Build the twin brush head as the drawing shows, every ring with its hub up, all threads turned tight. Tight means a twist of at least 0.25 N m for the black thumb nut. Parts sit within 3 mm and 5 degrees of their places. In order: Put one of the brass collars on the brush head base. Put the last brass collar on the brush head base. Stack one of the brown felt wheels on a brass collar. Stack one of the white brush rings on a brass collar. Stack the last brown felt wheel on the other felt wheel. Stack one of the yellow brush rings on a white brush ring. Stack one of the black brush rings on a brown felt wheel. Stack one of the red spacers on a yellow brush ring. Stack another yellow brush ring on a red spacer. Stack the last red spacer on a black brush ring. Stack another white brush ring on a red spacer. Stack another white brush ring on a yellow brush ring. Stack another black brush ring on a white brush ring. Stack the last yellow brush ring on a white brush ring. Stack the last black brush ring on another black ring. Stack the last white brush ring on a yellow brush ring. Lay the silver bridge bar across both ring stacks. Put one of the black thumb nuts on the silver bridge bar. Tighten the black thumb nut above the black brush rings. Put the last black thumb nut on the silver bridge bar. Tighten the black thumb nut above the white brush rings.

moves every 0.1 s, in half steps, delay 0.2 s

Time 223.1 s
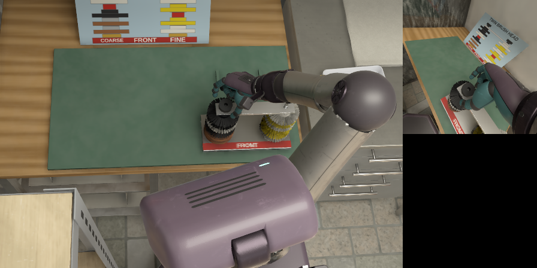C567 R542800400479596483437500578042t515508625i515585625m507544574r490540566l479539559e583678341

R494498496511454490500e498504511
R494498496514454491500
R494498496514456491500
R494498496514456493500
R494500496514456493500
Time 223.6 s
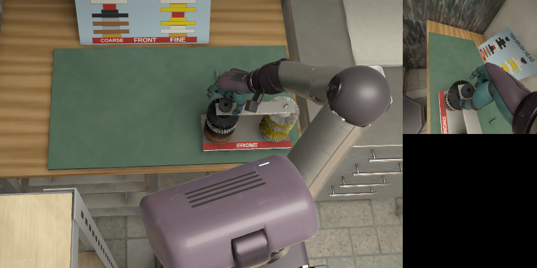C567 R542800400493599488414500550042t515508625i515585625m507544574r490540566l479539559e581678344

R496500495515456495500
R497500497514458497500
R499498496512464498500
R499498496508472499500e508506506
R495498493506480498500
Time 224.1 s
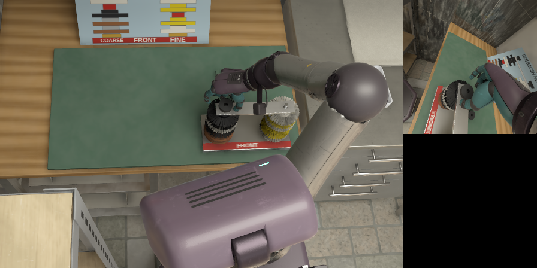C567 R541800400499600496403500524042t515508625i515585625m507544574r490540566l479539559e581679346

R480500479
R461500467502496499500
R446500472
R438500487
R445500517t499506500e487508524
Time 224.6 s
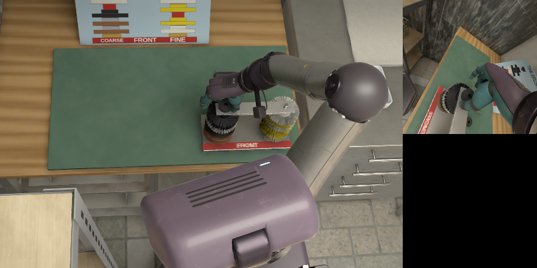C567 R537800397500600499401500513045t515505624i515585625m507544574r490540566l479539559e581679346

R461500539t497509500e492516532
R490500556t495509500
R520500559
R545500539t492499500e499508515
R560500513t493494500e502500499
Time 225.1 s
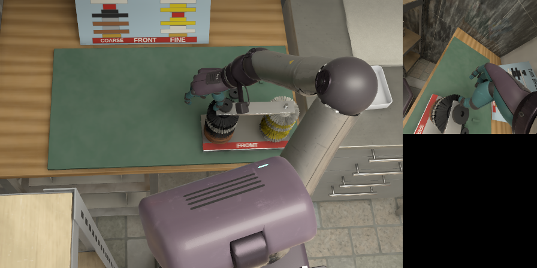C567 R528800402500600499401500513035t520514624i515585625m507544574r490540566l479539559e578680350

R557500480t495491500
R544500455t499489500
R516500442t503489500
R486500441t508492500
R458500459t510497501
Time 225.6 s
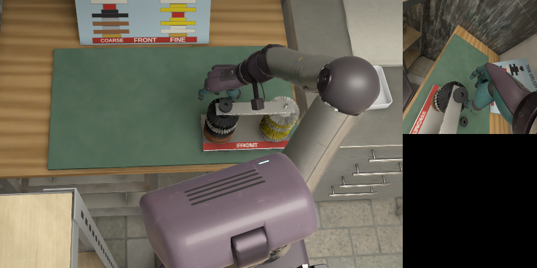C567 R538800402500600500401500512041t505509623i515585625m507544574r490540566l479539559e578680349

R444500484t510502501
R446502515t507506501
R459502540t502509501e492516532
R489500555t499511501e501520534
R518500557t494509500e510520528
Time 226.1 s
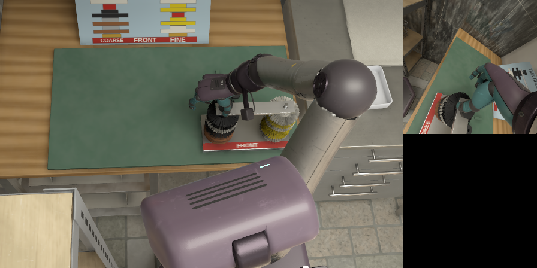C567 R530801397500600499401500513050t522500624i515585625m507544574r490540566l479539559e576678347

R546500541t492504500
R561502517t490497500
R562502483t490490500
R548502456t493484500
R519502438t499481500
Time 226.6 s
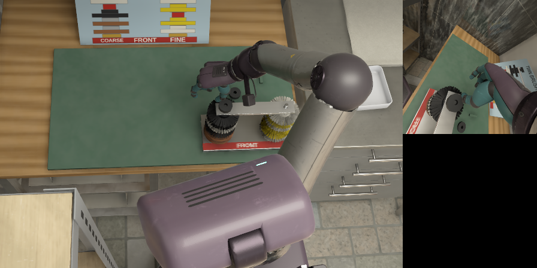C567 R534800406500600500401500513026t515524623i515585625m507544574r490540566l479539559e577681352

R487502437t505485500
R458500458t509493501e492492490
R444500484t510499501
R446500516t509504501
R459502540t504509501
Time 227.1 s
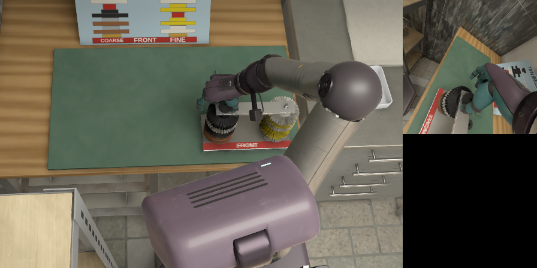C567 R535801396500600500401500513052t512498623i515585625m507544574r490540566l479539559e578678346

R487500555t500510501
R518500557t493511501
R545502544t490508500
R562504519t487499500e528508501
R563504487t485491500
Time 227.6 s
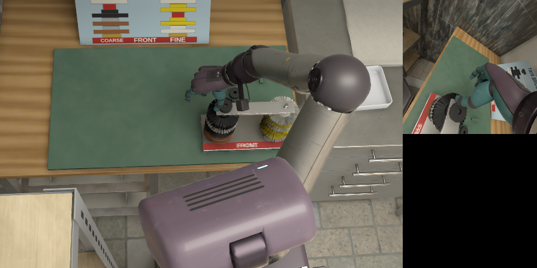C567 R529801403500600499401500513034t529516624i515585625m507544574r490540566l479539559e575680351

R556504461t487482501
R544504457t493475501
R535502467t500477501
Rt505487500
R511500496t507500501
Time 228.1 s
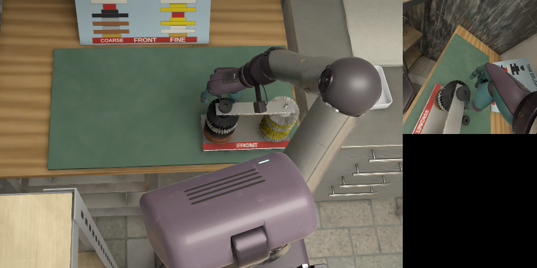C567 R540801401500600500401500512042t506508623i515585625m507544574r490540566l479539559e579680349

Rt508506501
hold
Rt502504501
hold
hold
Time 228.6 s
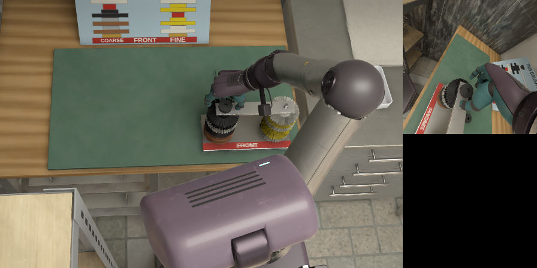C567 R541801400500600500401500513043t514507624i515585625m507544574r490540566l479539559e580680348

hold
R497500499
R492500494
R474500481
R459498468
R444498473
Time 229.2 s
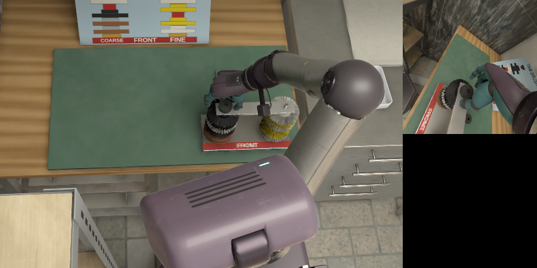C567 R541801399500600500401500513042t514508625i515585625m507544574r490540566l479539559e580680348

R438498487t501503500
R445500517t501507500e488508521
R459500542t499509500e494516532
R489500555t496509500
R520500557
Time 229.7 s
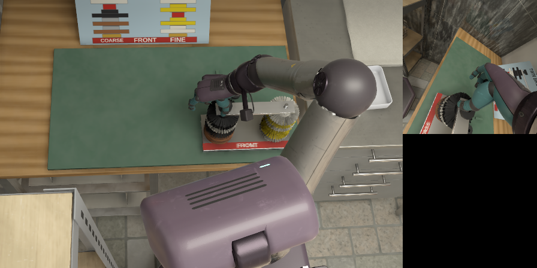C567 R530801397500600499401500513045t521505624i515585625m507544574r490540566l479539559e576679348

R547500539t493500499
R560500513t493495499
R559502482t494491500
R546502455t498487501
R517502439t503487501
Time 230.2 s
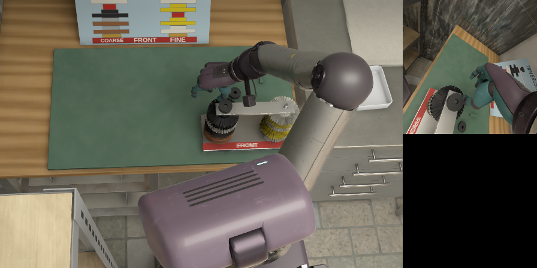C567 R534801405500600500401500513031t511519623i515585625m507544574r490540566l479539559e577681352

R487500437t507490501e501486472
R457500456t510497501e494492487
R441500482t510502501
R443500518t507506501
R458500544t503509501
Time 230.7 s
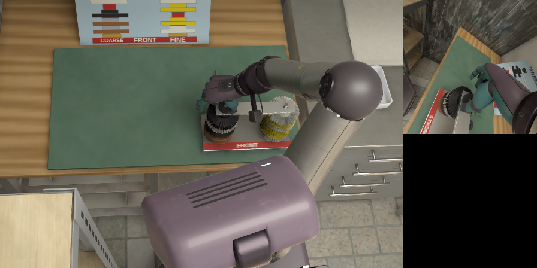C567 R535802396500600500401500513051t513499624i515585625m507544574r490540566l479539559e578679347

R489500559t500510500
R519498561t494510500
R549500542t491504500
R566500519t489497500e527506499
R566502481t492492500
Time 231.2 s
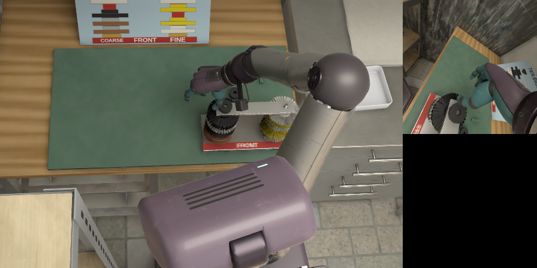C567 R529801404500600499401500513034t524516624i515585625m507544574r490540566l479539559e575681352

R560502458t494491501i500495500
R554502456t500486502
R553502465t507487504i500490500
R545502476t510490506i500488500
Rt510488507i500488500
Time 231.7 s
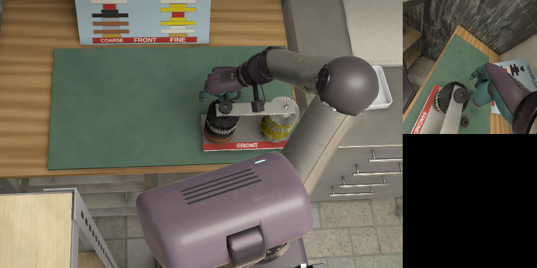C567 R538801402500600500401500512009t505539618i515581625m507544574r490540566l479539559e579680349

Ri500491500
Rt510490505i501492498m500500499r500500499
R510508486t513501502i502482495m500500497r500500497l500500498
R510508486498504501500t514506499i503478492
R508508487498526501500t513501502i502487496m500500497r500500497l501500497
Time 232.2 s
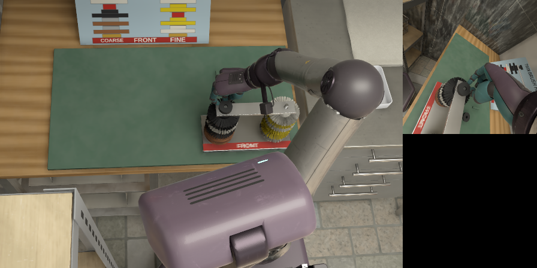C567 R543800401500600501401500512000t503548617i516564624m507544573r490540565l479540559e580679347

R508508487498550501500t513498503i502490497m500500497r500500497
R508508487496570501500t513495504i501493498m500500497r500500497l501500498e502484468
R506506487496578501500t513492505i500496499m500500497r500500497l500500498e504484463
R506506487498580501500t513489507i500498500m500500497r500500497l500500498e508486463
R506506487497578499500t513487507i499500500m500500497r500501498l500501498e513490466
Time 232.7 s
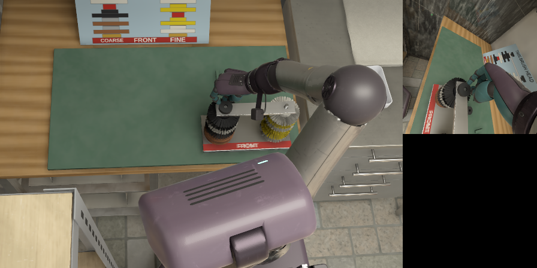C567 R542800401499600501408499540000t502551616i516563624m507544568r490540561l479540555e579677343

R506506485497564499500t511486507m500500499r499502500l500501500e521496476
R504506486498548501500t510481507m500499502r499501502l500500501e535504484
R502508482496536501500t508474508i500500501m499499505r500499505l500499504e528506490
R502508482496530501500t510470509i500500501r500499504e492496496
R502506482496520499500t511465510
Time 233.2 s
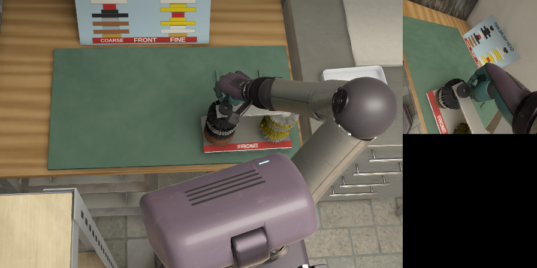C567 R543800401500600501436499577000t506552616i515563624m507544567r490541560l479540554e582675337

R501506485497512499500t513461510m500500502r500500502l500500502
R499498496500500500500t515457510m500500502r500500502
R501500496t516455509m500500502r500500502l500500502
Rt519454507m500500502
Rt520457505m500500502r500500501
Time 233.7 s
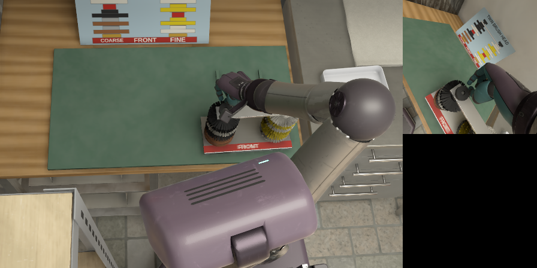C567 R543799402500600501444499583000t509544619i515564625m506543572r490540565l478539558e580674335

Rt521458504
Rt521459503
Rt521459503
hold
Rt521456502i500504500
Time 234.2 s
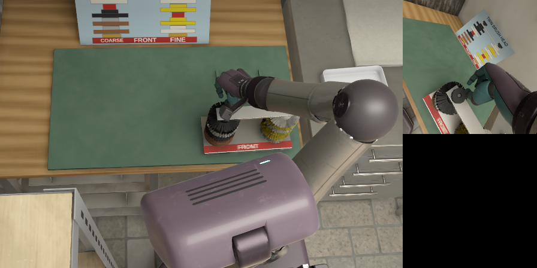C567 R543799403500600502443498582001t513538621i515563625m506543574r490540566l478539559e581675335

Rt521445498i499514500
hold
R502508482t522453495i500509500
R502498489t513482494
R506504475t509491496
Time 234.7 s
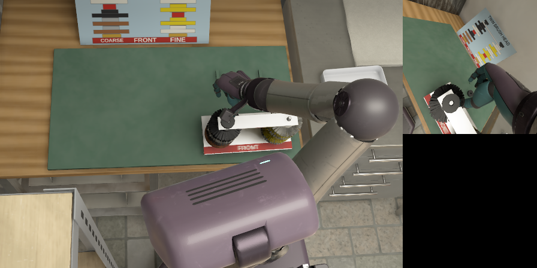C567 R543800402500600501443500582044t522501625i515576626m506543574r490540566l478539559e582675336

R511516452t508494497
R511520445499492503500t508498498
R513520457501480502500t508501499e517506500
R514514478501470504500t506508500e508508510
R509510489499468509500t505513500e484502514
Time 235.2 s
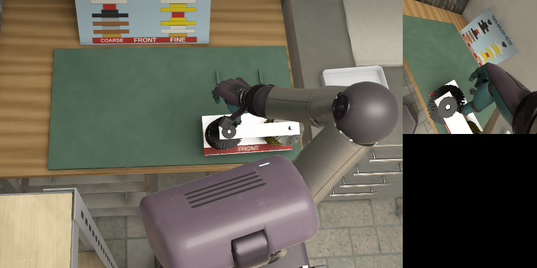C567 R543801396502600500441502581051t522494622i515578626m506543574r490540566l478539559e581674334

R506498500499468511500t497514501e479500514
R504494499501464504500t490512502
R505496496501466502500t490508502i501494500
R503498497500468500500
R503500497500468500500t497502500i501493499
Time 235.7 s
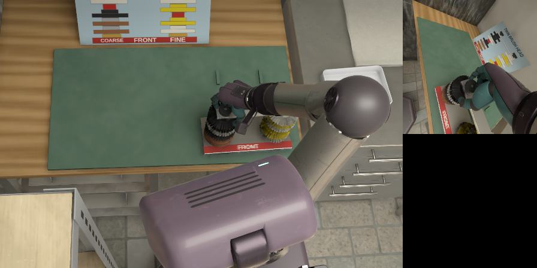C567 R544803395500600499423501563036t519512624i515582626m506543574r490540566l478539559e578675337

R502502499500468500500i500495499
R501500497500468500500
R501500497500456500500
R501500497500436500500i500498500
R502500499500436500500
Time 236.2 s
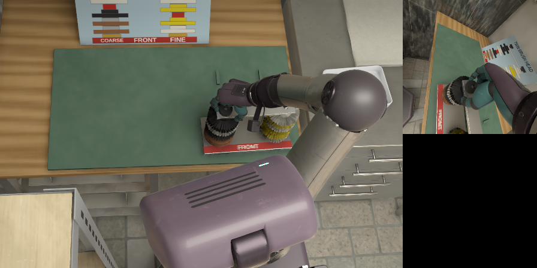C567 R544803395500600499410501543029t515516624i515576625m506543574r490540566l478539559e578676340

Ri500500501
R503500497500482500500i500502500
Rt500501500i500499500
Rt500512500i500488500
hold
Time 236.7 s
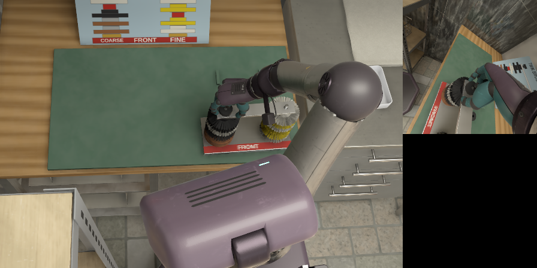C567 R544803395501600499401501513029t515516624i515576625m506543574r490540566l478539559e578678346

Rt500511500i500501500
Rt500503499i501491498
Ri501490498m500500499r500500498l501500499
Rt500502499i501487498m500500498l501500498
R502500499500510500500t500504499i501487497m500500497r500500497
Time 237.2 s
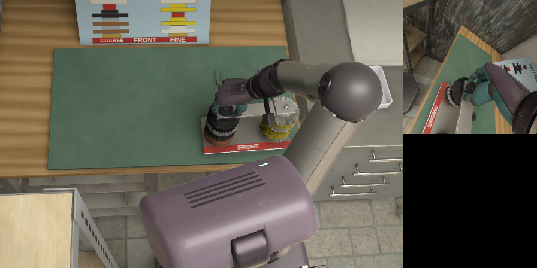C567 R544803394500600499401501513015t515528624i515572626m506543574r490540566l478539559e578678346

R504500499500524500500t501505499i502487497l500500498
R506500498499536498500t501506499i502487497m500501498r500501498e504492482
R506500500499542498500t500507499i501486497m500501498r500501498l500500498
R506500500499546498500i501485496
R507500502502546499500t500507498i501484496m500500498
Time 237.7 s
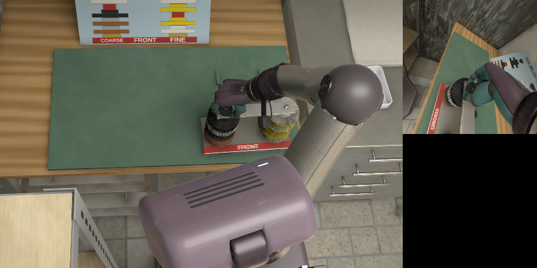C567 R543803394500600498403500525011t516530623i516569625m506544570r490540562l479540557e578677344

R510500503502548499500t501507498i501483496r500501499l500501499
R510500505502548499500t501509497i501483495
R513500506501548497500t501511497i501481495m500500499r500501499
R515500507501548497500t501511497i502480494r500500499l500500499
R518500509501548497500i502480493m500500499
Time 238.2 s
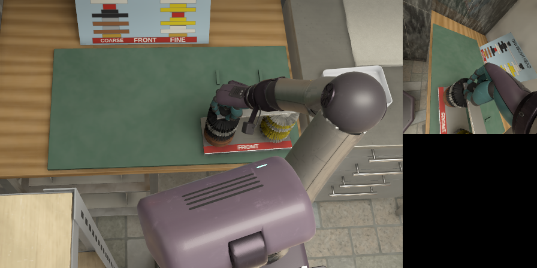C567 R542803393499600498416500554005t516535622i516565625m506544568r490542561l478540555e578675340

R520500508501548497500t500508497i502480493m500500499r500500498
R520500508501550497500t500510496i502478492m500500498l500501499
R521500505501550496500m500501498r499501498l500501498
R523502505499550496500t499507498i500481494m500501498r499501498
R523502505499548496500t499504499i499484495m500501498r500501498l500500498
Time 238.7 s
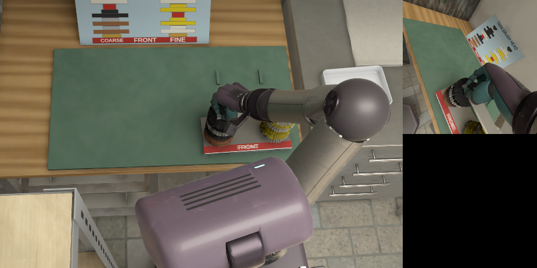C567 R541803394498600499438500578000t517539621i519562625m506544566r490542559l478541553e579674336

R525500504499540496500t499501500i498488496m500500498
Rt500498501i499492498r500501499
Rt499496501i498495498
Ri498495499m500500501r500500501l501500501
Rt499497501i497498499m500499503r500499502l501500502
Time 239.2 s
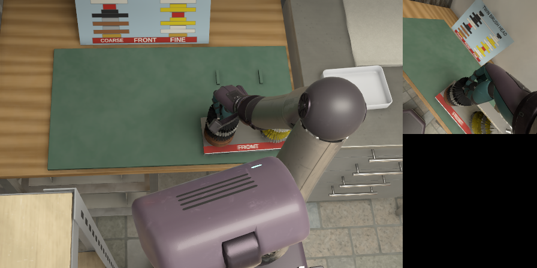C567 R540803394498600499458500591000t516537622i518561625m506545563r490543556l478541551e568672335

Rt500495502i498502500m500499508r500498507l501498506
Rt500489502i497508500
R528500507t500483501i495519499m500500506
R526498508501508497500i493520499m500500504r500500502l500500502
Ri492518499m500500503r500500502l500500502
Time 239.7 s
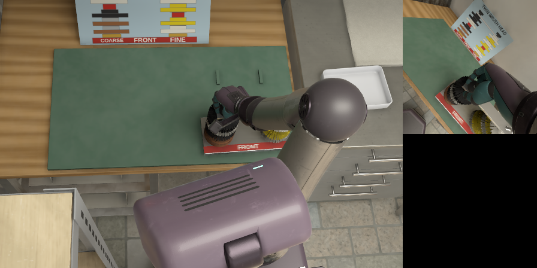C567 R541803393498600499459501591013t515527625i520566625m506544571r490541563l479539557e568671335

R503498501500500500500i492510499
Ri496502499l500500501
Rt500499500i501495501r500499501
Ri502492501
Ri502492501
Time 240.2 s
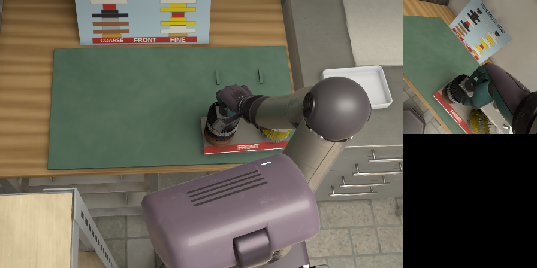C567 R543803394499600499459500591034t515516625i512587624m506544574r490541565l478539559e568671334

hold
Ri501496500
R501498497i501496500
hold
R501496497i501496500
R506496504i501496500
R509494514i501495500
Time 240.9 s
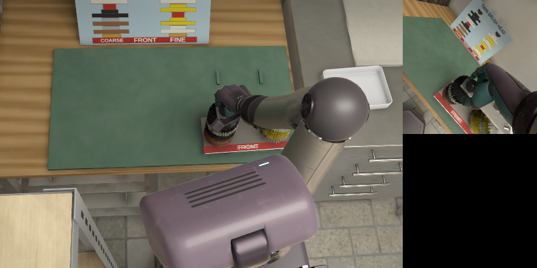C567 R542802394499600499459500591031t515516625i515580626m506544574r490540566l478539559e568671334

R510494516500492500500
R508496510500482500500
R505498502502474499500i500498499
R504500499502470499500i500499499
R502498499504468499500i499500500e580524500
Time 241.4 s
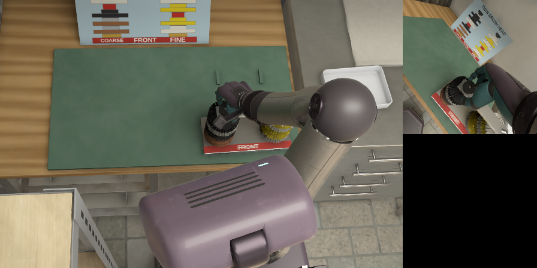C567 R543802396499600498455501589029t515516625i516576626m506544574r490540566l478539559e573672334

R501496502504462501500i499501500
R501496502503448501500
R499500498500434500500i500502500
R500502494497422499500
R502502493497416499500
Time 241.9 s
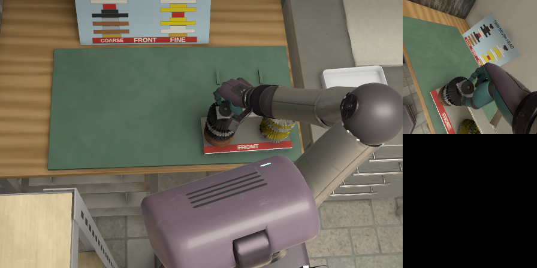C567 R544801397499600501434499575029t515516625i515576625m506544574r490540566l478539559e584675335

R504500494499414498500e502520544
R505500496499420498500
R505500496499444498500
hold
hold
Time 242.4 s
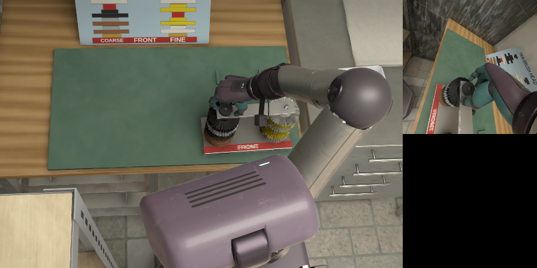C567 R544801396500600500403500525030t515516625i515578625m506544574r490540566l478539559e581678343

Rt500508500i500493500
Rt500512500i500488500
Rt500512500i500488500
Rt500501499i500498499
Rt501510497i502488497m500500498r500500498l501500499
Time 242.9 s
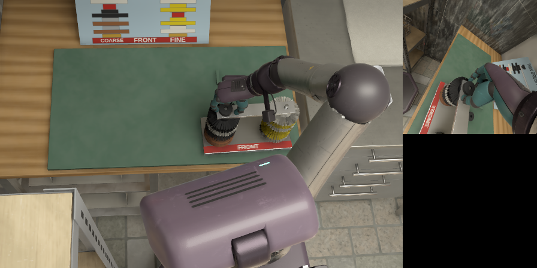C567 R544802396500600500401501513021t515522625i515572625m506544574r490540566l478539559e581679345

Rt502523492i504476492m500500497r500500497l501500497
R501498497501502502500t503528490i505470489m500500497r500500497
R501498497501516502500i504471489m500500497r500500497l501500497
R501498496500530500500t503529489i503468488m500500497r500500497
R501498496500538500500m500500497r500500497l500501498
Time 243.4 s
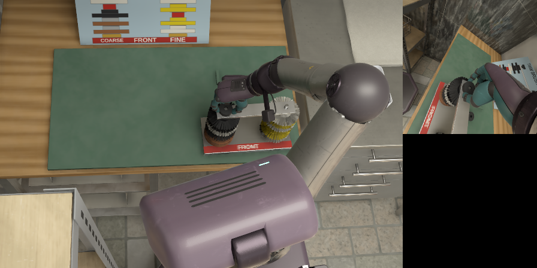C567 R544802397500600500401500513016t516526624i517570625m506544571r490540563l479539557e581679346

R500498500500542500500m500500497r500500497l500500498
R503498501500544500500t507530489i505469489m500500497l500500498
R503498501500546500500t509531489m500500497r500501497l500501498e501490472
R503498501502548499500
R504498501502548499500t510531489i504470489m500501498l500501499
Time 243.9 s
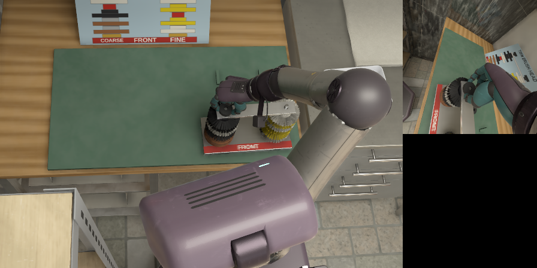C567 R543802396500600499407500537016t510525624i516569625m506544566r490540559l479540553e581677342

R504498501502546499500
R505498502500546500500t511531489m500501498r499501499l500501499
R505498502500546500500e524500479
R506498500499546498500e530502481
R505500496499542498500t512532488r500502499e489490487
